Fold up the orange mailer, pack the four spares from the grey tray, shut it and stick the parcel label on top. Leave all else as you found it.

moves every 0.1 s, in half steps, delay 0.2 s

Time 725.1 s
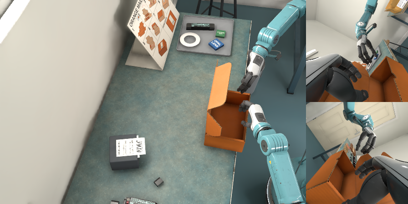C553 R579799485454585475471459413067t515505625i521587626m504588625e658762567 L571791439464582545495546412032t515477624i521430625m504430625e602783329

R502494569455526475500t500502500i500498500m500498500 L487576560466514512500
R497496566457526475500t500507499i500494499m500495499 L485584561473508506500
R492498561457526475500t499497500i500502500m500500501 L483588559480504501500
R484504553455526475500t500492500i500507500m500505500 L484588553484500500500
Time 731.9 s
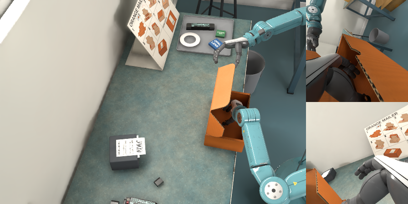C553 R564793510463536415408499540068t516504625i521587625m504587625e672778568 L561824461455588514475503403063t515492625i521413626m504414626e588791362

R512496491521498493500t500498500i500499500 L433494501501506514500
R512496491519498494500t500499500 L431498512
R512498491519498494500t500507500i500496500m500497500 L428500517
R512498489519496494500t500515499i500492500m500495499 L430502516
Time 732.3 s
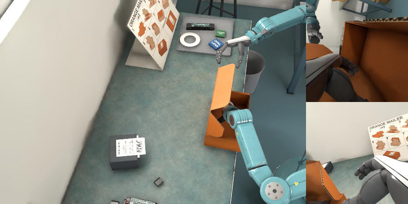C553 R567792509466550420407498538065t515506625i521585625m504586625e672776568 L547819460444580519468500405079t515501624i521407626m505406625e586787361

R512496489519496494500t500500499i500502500m500501500 L430500516
R512496489521496493500t500495500 L430500516
R510496491521498493500t500493500 L430500516
R510498489519498494500 L430500516
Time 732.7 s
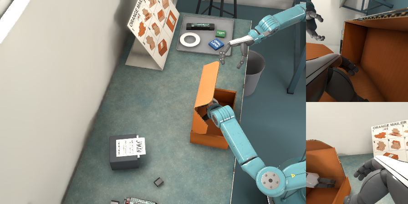C553 R569792507470562428407497535053t515514624i521581625m504583625e670774568 L532819463444580519468500405079t515501624i521407626m505406625e584785370

R512496489519498494500 L430500516500498502500
R512496489519496494500 L438500514
R512496491519496492500 L465502508
R512498489519498492500 L498494499
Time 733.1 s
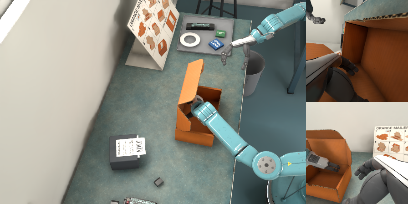C553 R572791505475574438406496534064t515507624i521586625m504586625e667773568 L517819467443580519468500405079t515501624i521407626m505406625e582781384

R510498489519498494500 L532472480
R510498489519498494500 L559454462t500497500i500501500m500503500e494496405
R512496489519496494500 L572448448504496493500t500491500i500507500m500508500e498492394
R512496489519496494500 L571448442510490483500t500494500i500510500m500505500
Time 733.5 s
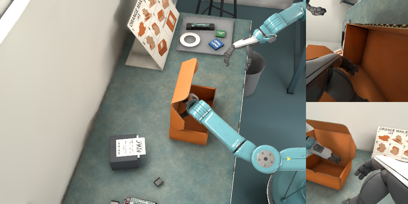C553 R575791504480583448405497531064t515507624i521586625m504586625e662772567 L516816467443580519469500405079t515501624i521407626m505406625e582780384

R510498489521498493500 L557460435518484471500t500495500i500503500m500505500
R510498489521498493500 L543472430524478462500t500496500i500503500m500504500
R512498489519498494500 L535482428529474456500t500492500i500503500m500503500
R512496489519498494500 L531484429529472456500t500499500i500501500
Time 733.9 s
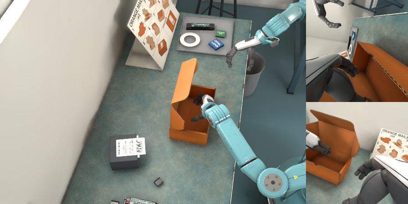C553 R577791502485591460404497529064t515507624i521586625m504586625e656771565 L530806455450584521476510403065t515494624i521414626m505413625e583779363

R512498489521498493500 L527486430529472456500t500495500i500502500m500502500
R511498487521496493500 L527486430529474456500t500501500i501500500m500501500
R511498487519496492500 L524488429529474456500
R512498489519498492500 L524488429529474456500
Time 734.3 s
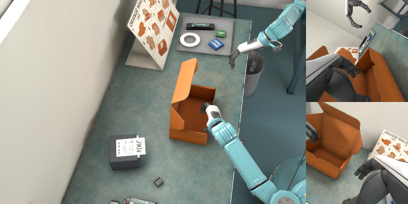C553 R580790500490596474404497527064t515507624i521586625m504586625e649769563 L537802440472591532503534406058t515489624i521416626m505416625e590782346

R510498489521498493500 L522490427529474456500
R512498489521498493500 L520492426529472456500e556490434
R512500489519498494500 L518494426529472458500e559486435
R510498489517498494500e471482482 L518494426527474459500
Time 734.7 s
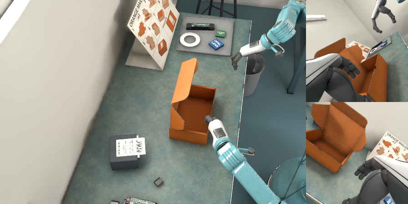C553 R583790498495599488403498525064t515507624i521586625m504586625e642767559 L543799425493588548534547419058t515489624i522416626m505416625e601784331

R507500494511498495500 L517496424527474457500
L519494424529474458500
L520496426529474458500
L519496430527474459500
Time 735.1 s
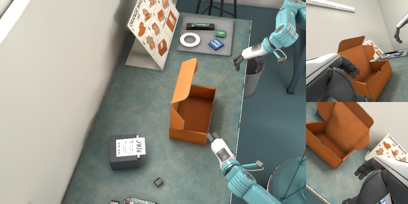C553 R585790497500600500403500524064t515507624i521586625m504586625e636764556 L548797410507576565564547439058t515490624i522416626m505416625e614780318

L513498448519482469500
L509498467514488480500
L507498476509492488500
L507500478509492488500
